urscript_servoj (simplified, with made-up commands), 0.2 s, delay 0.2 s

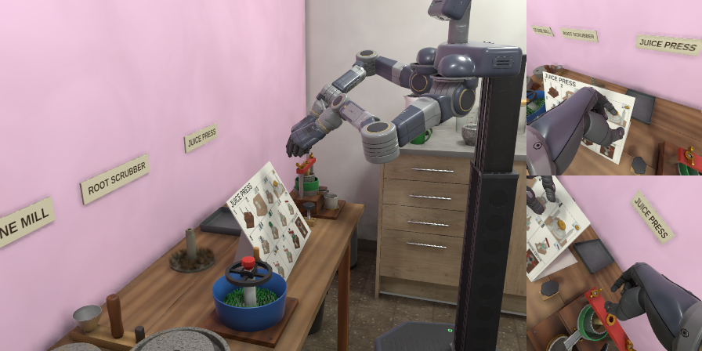R joints 41 99 -107 99 64 -47 58, 545 -131 261, 0 0 -100, 97 25 0, 11, tips 15 29 125, 15 65 126, 7 44 74, -10 40 66, -22 39 60. L joints 38 74 -87 108 32 -77 114, 550 74 304, 29 -46 -84, -85 -53 0, 15, tips 15 -26 125, 15 -68 126, 6 -44 74, -10 -40 66, -21 -39 60. Torso joints 689. Base. Camera 400 1637 725, 16 -94 -30, -99 -16 -4
right: servoj([0.7174, 1.7354, -1.8679, 1.7278, 1.1180, -0.8238, 1.0200])
right: rq_move(227)
right: set_thumb([0.015, 0.029, 0.125])
right: set_index([0.015, 0.065, 0.126])
right: set_middle([0.007, 0.044, 0.074])
right: set_ring([-0.010, 0.040, 0.066])
right: set_little([-0.022, 0.039, 0.060])
left: servoj([0.6672, 1.2879, -1.5151, 1.8893, 0.5574, -1.3440, 1.9882])
left: rq_move(215)
left: set_thumb([0.015, -0.026, 0.125])
left: set_index([0.015, -0.068, 0.126])
left: set_middle([0.006, -0.044, 0.074])
left: set_ring([-0.010, -0.040, 0.066])
left: set_little([-0.021, -0.039, 0.060])
set_torso([0.689])
set_base([0.000, 0.000, 0.0000])

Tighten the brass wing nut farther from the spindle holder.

right: servoj([0.8402, 1.7322, -1.8498, 1.6775, 1.4712, -0.6595, 0.3747])
right: rq_move(228)
right: set_index([0.015, 0.064, 0.125])
right: set_middle([0.006, 0.044, 0.074])
right: set_little([-0.021, 0.039, 0.059])
left: servoj([0.6658, 1.2901, -1.5125, 1.8886, 0.5603, -1.3461, 1.9873])
left: set_thumb([0.015, -0.025, 0.125])
left: set_middle([0.006, -0.044, 0.073])
left: set_ring([-0.010, -0.041, 0.065])
set_torso([0.688])
set_base([0.000, 0.000, 0.0001])
